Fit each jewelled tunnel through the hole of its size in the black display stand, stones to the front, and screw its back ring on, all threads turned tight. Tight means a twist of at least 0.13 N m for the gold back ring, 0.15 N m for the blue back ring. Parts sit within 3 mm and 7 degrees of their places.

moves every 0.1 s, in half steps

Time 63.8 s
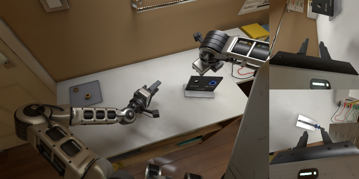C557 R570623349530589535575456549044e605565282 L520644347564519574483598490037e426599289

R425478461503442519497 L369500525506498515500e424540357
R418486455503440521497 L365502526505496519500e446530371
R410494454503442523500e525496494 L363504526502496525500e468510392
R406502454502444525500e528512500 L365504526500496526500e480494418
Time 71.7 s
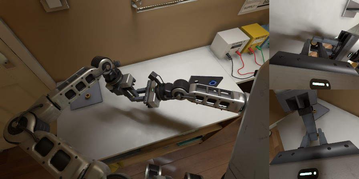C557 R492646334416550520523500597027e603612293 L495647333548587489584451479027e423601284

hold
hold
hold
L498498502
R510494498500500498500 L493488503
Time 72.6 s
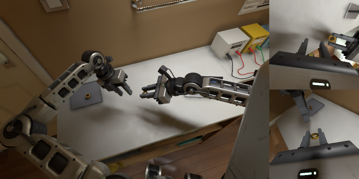C557 R507640336423560522530503595027e611604292 L484642336543590490587456479040e421601282

R622470536465534466500 L399518529506500525500
R625474545460542470500 L392526532506500527500
R620478548459548478500 L392526532506500527500
R614484551458552484500 L394524533506500527500
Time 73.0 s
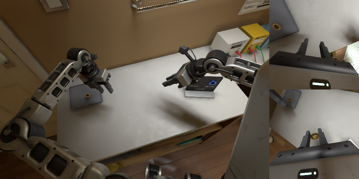C557 R533635346444580522561521576027e619591288 L461648343525597494594475478040e420601280

R608490550459552488500e505472493 L394524533506500527500
R600496545459552492500e499480496 L394526533506500527500e500496500
R593500542458552496500 L399532529506500527500e500498500
R585504539460550500500 L417544526507500521500e502502500
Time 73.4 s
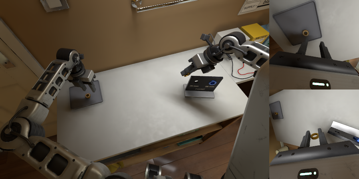C557 R555634356456588514585537538027e619587288 L438654350506600498597494477040e420601280

R578508534459550502500 L443558518504500515500
R567510528463546503500 L470552510503500509500
R553510522471538502500 L489536504
R536510514480528501500 L498516502
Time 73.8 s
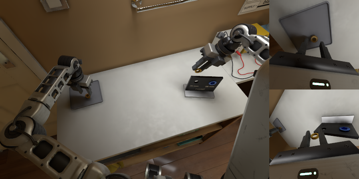C557 R568636361457590505590543499027e615590290 L432664352500600500597500477040e421603281

R521506507488516502500
R510502503494508501500
L500500500
hold
hold
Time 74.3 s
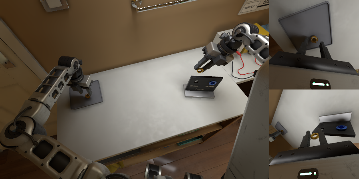C557 R570637362456590504590544492027e613591290 L432664352500600500597500477040e421603281

L500514500
L500528500500500502500
L500530500
L500524500
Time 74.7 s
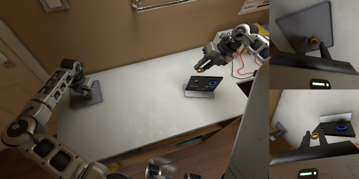C557 R570637362456590504590544492027e613591290 L432669352499600500597500477040e421603281

L500512500
hold
hold
L500500500500502500460
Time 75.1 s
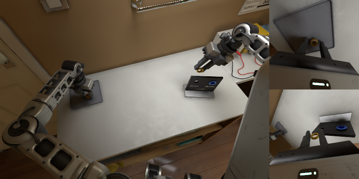C557 R570637362456590504590544492027e613591290 L432670352500600500597500477040e421604281

hold
hold
hold
L500494500
L500482500
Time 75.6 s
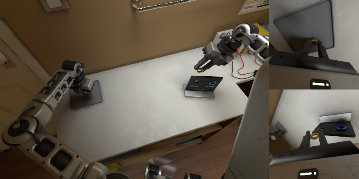C557 R570637362456590504590544492027e613591290 L432670352499600500597500476027e421604281

L500464500
L500446500
L500442500
L500456500
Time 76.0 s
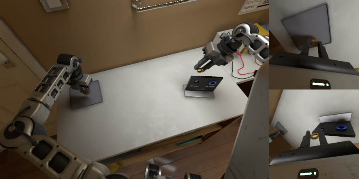C557 R570637362456590504590544492027e613591290 L432660352500600500597500476027e420602281

L500476500
hold
L500498500
hold
hold
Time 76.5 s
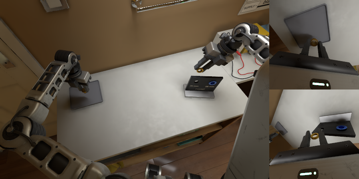C557 R570637362456590504590544492027e613591290 L432656352499600500597500476027e421602281

L508498499509504495500
L516496500516510490500
L526492500524514485500
L536490499531518480500
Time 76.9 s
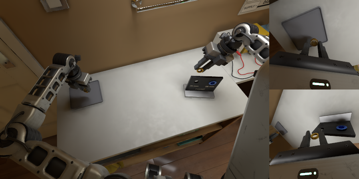C557 R570637362456590504590544492027e613591290 L436656352506599511595497470027e418602275

L553488496538524475500
L568486494547528473500
L584482490549530469500
L599482484549530467500e488510433
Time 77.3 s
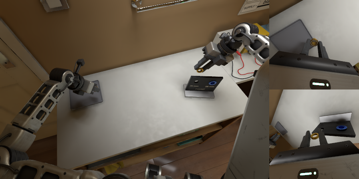C557 R570637362456590504590544492027e613591290 L450652350530587538586493450027e413603260

L618484481549528467500e492512444
Re502502500 L631484477548526465500e496510461
L640484472542524464500e498506484
L635486474535520467500e501502508
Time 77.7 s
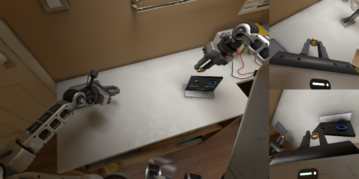C557 R570636362456590504590544492027e613592290 L478649345558559556572494431027e412605252

L592494481522512477500
L546496491510504487500
L523500493503502492500
L519502497503502494500
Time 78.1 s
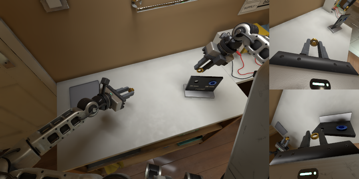C557 R570637362456590504590544492027e613592290 L491648343568545558568493427027e412605254

L521500497503502496500
L521500497503502496500
L521498497505502495500
L519500497
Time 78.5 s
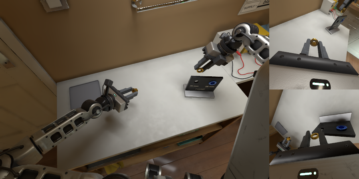C557 R570637362456590504590544492027e613592290 L496647342570541559567492426027e412605257

L519500497503500496500
L519498497503500494500
L521498495503502494500
L519500495503502494500
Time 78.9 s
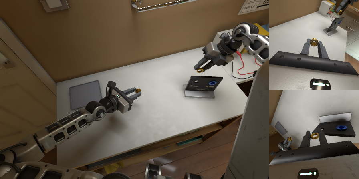C557 R570637362456590504590544492027e613592290 L500647341572537559566492425027e413605259

L517498496505502495500e502492514
L519498497505502495500e502492516
L525500496503502494500e503498519
L533500495503500492500e505506521
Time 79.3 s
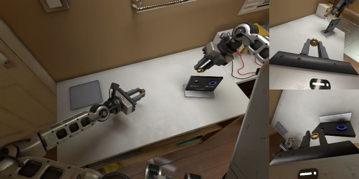C557 R570637362456590504590544492027e613591290 L504647340574532559564491424027e414604262

L535498493503500490500e506506525
L533500493503498490500e506508525
L535498493503498490500e510508528
L535498495503500490500e510510530
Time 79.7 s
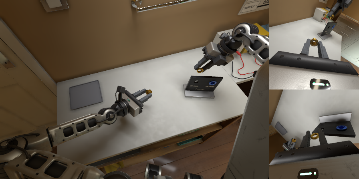C557 R570637362456590504590544492027e613592290 L512647339575525561565488425027e415606268

Re500494500 L535498495503500490500e510512528
Re500494500 L537498493503500490500e510534518
L568500490505496482500
L614500485508490471500
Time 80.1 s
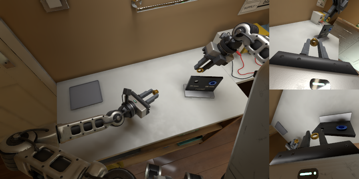C557 R570637362456590504590544492027e613591290 L521646338577518561564486424027e418611275

L640504486507480467500
L637506490504472474500
L624508496504466486500
L611512502504458499500e667604561
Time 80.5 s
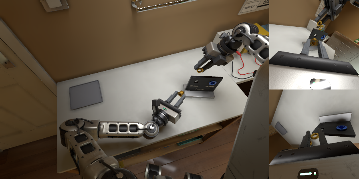C557 R570637362457590504590544492027e613591290 L550648336565500576574476437027e443639294

L596514510505450509500e678584543
L577512515507444519500
L554512520507446523500
L533508523507450523500
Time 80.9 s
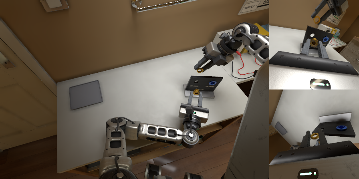C557 R570637362456590504590544492027e613591290 L567651339531502595595488470027e480654299

L517506523507460519500
L507502519506474513500
L502500512505486507500
hold
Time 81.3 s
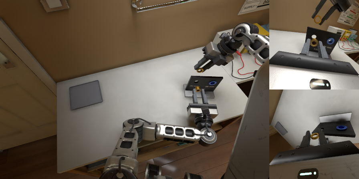C557 R570637362456590504590544492027e613591290 L570651343509500600600500491027e494655298

L500500502
hold
L500500500
R500506500 L500500500499500496500
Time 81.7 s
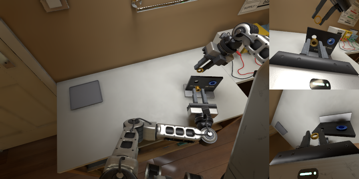C557 R570637362456590504590544492027e613591290 L570651344508499600600500492027e494655298

R500518500 L500500502496500483500
R502530500 L501500504495500463500
R502540498 L501500506495500439500
R500546498 L501500508494500420500
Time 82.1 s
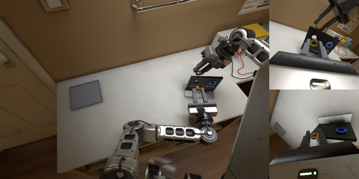C557 R570643362456590504590544492027e614594290 L570651344508500600596472492027e494658295

R500546498 L501500510493500410500e501520478
R500540498 L501500510494500406500e503518478
R500532498 L502500510492500406500e504520474
R500524498 L503512505488502405500e507526467
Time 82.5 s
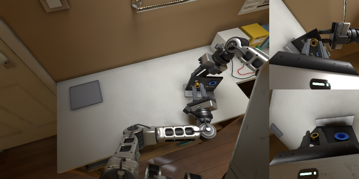C557 R570652361456590504590544492027e615598291 L570649348508498600564423493027e494660292

R500488500 L499502496500500512500
L498502498
hold
hold
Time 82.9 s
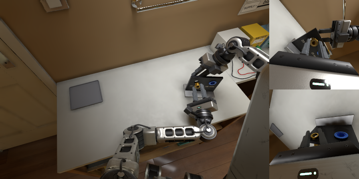C557 R570650361456590504590544492027e616598290 L570649347508498600568427493027e494660292

R497500504
L500502502e499494506
Le498490512
Le498486516
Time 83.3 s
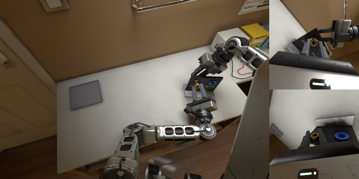C557 R570650362456590504590544492027e615598290 L570650348508498600568427493027e494659294

hold
hold
hold
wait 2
L500500500e500488512
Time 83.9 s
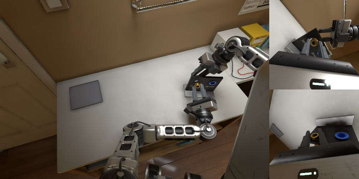C557 R570650361456590504590544492027e615598290 L570650347508498600568427493027e494658295

Le499468532
Le501452545
Le505446547
Le508444544
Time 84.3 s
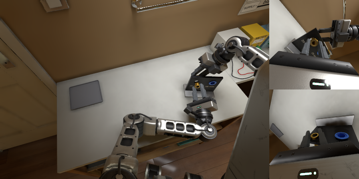C557 R570650361456590504590544492027e615598290 L570649347508498600568427493027e494649303

L500500500e511444538
Le515442535
Le518440531
Le515454522
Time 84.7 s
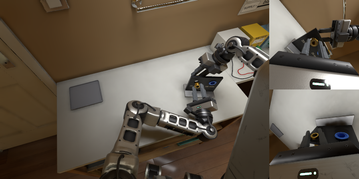C557 R570650361456590504590544492027e615598290 L570649347508498600568427493027e497636311

L500500500
hold
hold
hold
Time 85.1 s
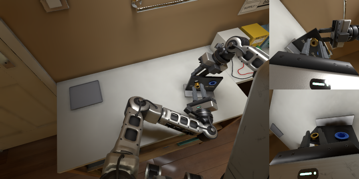C557 R570650361456590504590544492027e615598290 L570649347508498600568427493027e498634312

R500508498 L500502502499500490500
R500514498 L500502502498500473500
R502516498 L501502504495502451500
R500514498 L501504506494502432500e490528486
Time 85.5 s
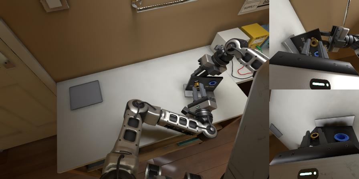C557 R570653361456590504590544492027e616599290 L570650348508499600545411495027e497637311

L501506506494500420500
R500504500 L503506507493502414500
L501504506492502416500
L501504506493502424500e492526483
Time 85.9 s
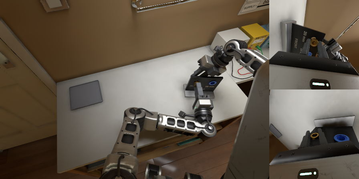C557 R570653361456590504590544492027e616599290 L570651349508499600485401501027e495645306

L501504504494500445500
L502502502497500465500
L500500500498500484500
hold
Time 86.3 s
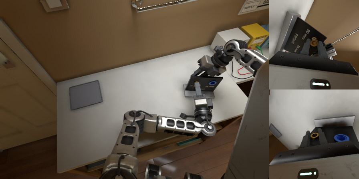C557 R570653361456590504590544492027e616599290 L570651350508500600463407503027e494648304

hold
hold
R500498498 L501502504
R498498498 L501502508500502500500
L501500510
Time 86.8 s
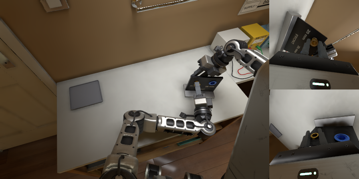C557 R570653361456590504590544492027e616599290 L570652351509500600463407503027e494648304

R500500500500498502500 L500500512
L502500512
R500500500500500500500 L502500512
L502500512
